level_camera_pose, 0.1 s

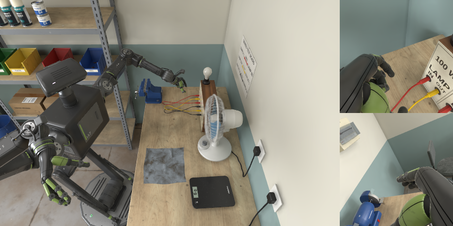R -290 602 314, 87 45 -19, -19 -5 -98, 96, tips 15 -12 123, 21 106 124, 4 106 125, -13 107 122, -28 104 102. L 99 992 1230, 53 83 -18, -15 -11 -98, 39, tips 14 -10 115, 15 -85 116, 6 -43 73, -10 -40 63, -21 -39 58. Base. Camera 1977, -1 71 71, 100 2 0
R427650329587545481481495402096t500500500i500500500m500500500r500500500l500500500 L525748557553583482485489402039t500500500i500500500m500500500r500500500l500500500 B500500500

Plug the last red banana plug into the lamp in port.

R427650328587545481481495402096 L514743553557580479473494404040t500501500m500500501r500500502l500500501
